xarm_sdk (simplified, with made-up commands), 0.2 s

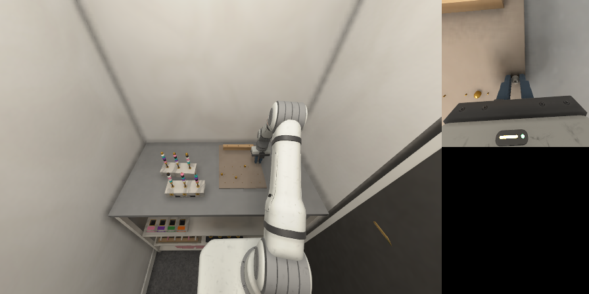R 643 -116 873, 1 0 -100, 0 -100 0, 17. Base. Camera 6 148 1617, 72 -2 -69, -3 -100 0
arm.set_servo_cartesian([642.9, -115.7, 873.2, 179.9, -0.4, -0.1])
arm.set_gripper_position(132)
base.move(0.0, 0.0, 0.0)

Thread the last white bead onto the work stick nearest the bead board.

arm.set_servo_cartesian([641.1, -111.2, 901.9, 179.9, -0.5, -0.1])
arm.set_gripper_position(122)
base.move(-0.1, 0.0, 0.0)
